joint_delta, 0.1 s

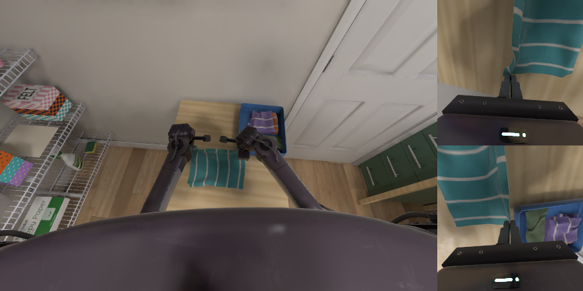R joints 6 12 -24 88 -21 -75 -36, 487 -125 864, 24 -3 -97, 96 -13 24, 3. L joints 6 -5 -15 81 18 -73 -100, 519 109 864, 24 -4 -97, -96 14 -24, 2. Torso joints 896. Base. Camera 121 -3 1589, 49 -2 -87, -4 -100 0

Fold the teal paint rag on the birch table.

R495503498506501500502502 L494502498506501500501498 B500500500
